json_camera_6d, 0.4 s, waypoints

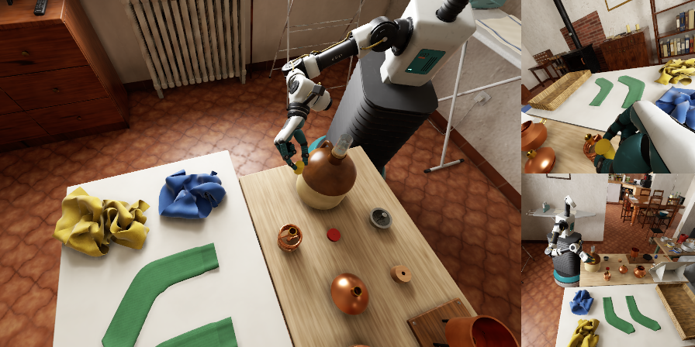R 110 -28 695, 35 93 9, -89 36 -29, 11, tips 15 26 124, 15 62 125, 7 44 65, -10 40 58, -21 40 52. Base. Camera 794, 5 -53 -85
{"arm": {"position": [0.110, -0.028, 0.695], "rotation": [0.301, -0.024, -0.953, -0.886, 0.363, -0.288], "gripper": 0.011, "thumb": [0.015, 0.026, 0.124], "index": [0.015, 0.062, 0.125], "middle": [0.007, 0.044, 0.065], "ring": [-0.010, 0.040, 0.058], "little": [-0.021, 0.040, 0.052]}, "base": [0.000, 0.000, 0.000]}

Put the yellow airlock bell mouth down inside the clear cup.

{"arm": {"position": [0.154, -0.086, 0.633], "rotation": [0.306, -0.020, -0.952, -0.875, 0.389, -0.289], "gripper": 0.000, "thumb": [0.016, 0.042, 0.120], "index": [0.018, 0.046, 0.120], "middle": [0.007, 0.045, 0.063], "ring": [-0.010, 0.041, 0.057], "little": [-0.021, 0.041, 0.051]}, "base": [0.000, 0.000, 0.000]}
